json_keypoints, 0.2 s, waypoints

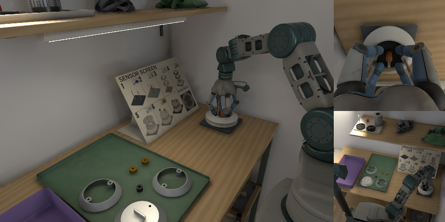R 478 -381 66, 0 0 -100, 73 68 0, 48, tips 0 -33 158, 34 0 158, 0 35 158, -34 0 158. Base. Camera 119 498 532, 55 -71 -45, -80 -60 -3
{"arm": {"points": [478.1, -380.8, 185.5, 453.5, -404.1, 65.5, 503.2, -357.5, 65.6], "thumb": [0.0, -32.5, 157.8], "index": [34.1, 0.0, 158.4], "middle": [0.0, 34.7, 158.2], "ring": [-33.8, 0.0, 158.4]}, "base": [0.0, 0.0, 0.000]}

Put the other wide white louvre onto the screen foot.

{"arm": {"points": [476.4, -381.2, 185.6, 462.2, -396.3, 65.3, 494.7, -365.4, 65.9], "thumb": [0.0, -24.0, 154.8], "index": [19.3, 0.0, 153.3], "middle": [0.0, 20.2, 153.6], "ring": [-19.2, 0.0, 153.3]}, "base": [0.2, 0.0, 0.000]}
